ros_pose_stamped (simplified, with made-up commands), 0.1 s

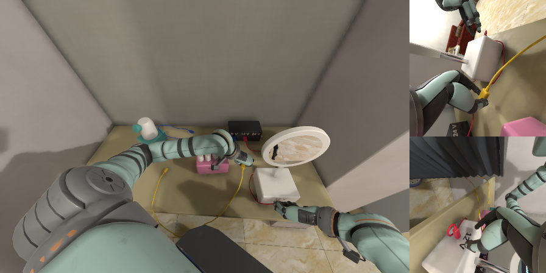R 370 -58 881, 55 35 -76, -54 84 0, 19, tips 13 18 105, 13 61 105, 5 37 62. L 448 118 867, 34 10 -94, -28 96 0, 5, tips 15 -28 104, 13 -52 105, 6 -38 53. Base. Head 35 42. Camera 117 48 1385, 53 43 -73, 57 -82 -6
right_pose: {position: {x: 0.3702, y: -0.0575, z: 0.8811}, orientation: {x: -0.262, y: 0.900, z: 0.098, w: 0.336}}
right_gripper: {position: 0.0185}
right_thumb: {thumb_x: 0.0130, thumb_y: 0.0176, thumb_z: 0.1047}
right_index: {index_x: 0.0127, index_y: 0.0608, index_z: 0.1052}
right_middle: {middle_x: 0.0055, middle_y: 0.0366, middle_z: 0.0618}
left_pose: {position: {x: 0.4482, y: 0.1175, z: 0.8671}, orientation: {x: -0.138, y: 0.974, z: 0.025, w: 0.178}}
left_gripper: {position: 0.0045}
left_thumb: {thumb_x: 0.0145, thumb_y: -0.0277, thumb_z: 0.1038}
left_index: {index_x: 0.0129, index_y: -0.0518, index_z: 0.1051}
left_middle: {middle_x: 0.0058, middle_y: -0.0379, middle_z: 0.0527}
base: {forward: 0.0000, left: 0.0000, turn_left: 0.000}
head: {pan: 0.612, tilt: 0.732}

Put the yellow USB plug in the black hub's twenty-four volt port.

right_pose: {position: {x: 0.3702, y: -0.0575, z: 0.8809}, orientation: {x: -0.262, y: 0.900, z: 0.099, w: 0.336}}
right_gripper: {position: 0.0182}
right_thumb: {thumb_x: 0.0128, thumb_y: 0.0177, thumb_z: 0.1047}
right_index: {index_x: 0.0127, index_y: 0.0609, index_z: 0.1052}
right_middle: {middle_x: 0.0055, middle_y: 0.0368, middle_z: 0.0618}
left_pose: {position: {x: 0.4891, y: 0.1240, z: 0.8647}, orientation: {x: -0.197, y: 0.963, z: 0.038, w: 0.180}}
left_gripper: {position: 0.0002}
left_thumb: {thumb_x: 0.0173, thumb_y: -0.0547, thumb_z: 0.0908}
left_index: {index_x: 0.0179, index_y: -0.0252, index_z: 0.0916}
left_middle: {middle_x: 0.0058, middle_y: -0.0380, middle_z: 0.0527}
head: {pan: 0.611, tilt: 0.733}
